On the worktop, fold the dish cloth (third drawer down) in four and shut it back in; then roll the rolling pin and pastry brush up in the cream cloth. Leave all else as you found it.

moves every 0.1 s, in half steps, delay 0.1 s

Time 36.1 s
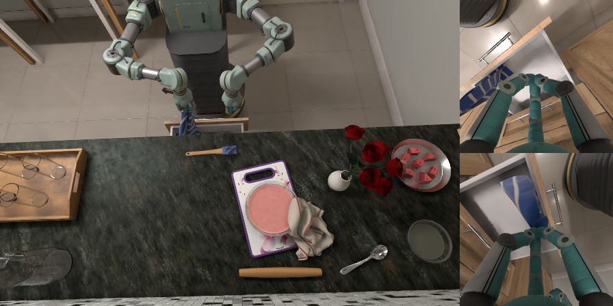C569 R435777422500600499576500565000t500497646i505505648m492503643e367717445 L492777417500600500600500493000t500503647i505495648m495495645e545707460

R596408616502524501500 L587408567500524500500t500482488i476516481m518512486e573442576
R596408616500524500500 L587408567501524498500t500481487i475516480m519512485
R596408616500524500500 L587408567501524498500t500486491i481511486m513508491
R592410614501524498500 L586410566503524499500t500493495i489507492m505504496
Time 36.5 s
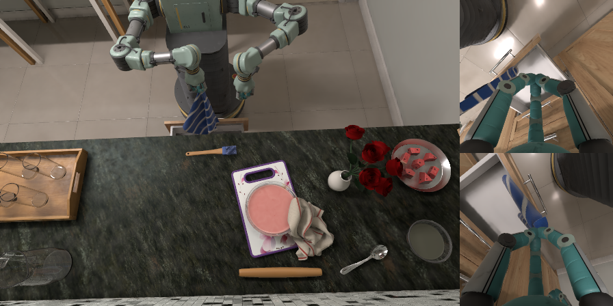C569 R450763439500600499583501555000t500497646i505505648m492503643e379709443 L506763427500600500598500480000t500505647i505496648m495496645e558697472

R586418607501522498500 L579416561502522501500t500497497i495503496m500500499
R575426594501520498500 L568424555502520501500
R557444574502514501500 L552442542500516500500t500496498
R538458550500510500500 L536458529i494503497
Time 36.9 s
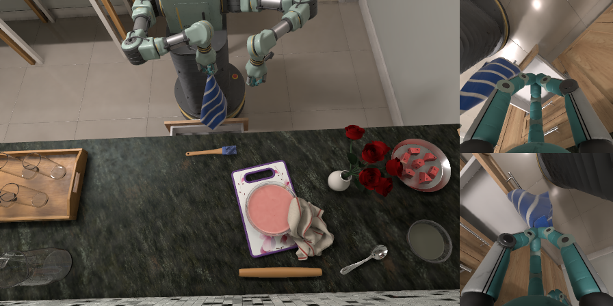C569 R464750455500600499589500545000t500497646i505505648m492503643e394702444 L519750436500600500595500468000t500507647i506495647m493495645e567692486

R521476530 L519476518501506498500t500496498
R509486514501504498500
L500494504
hold
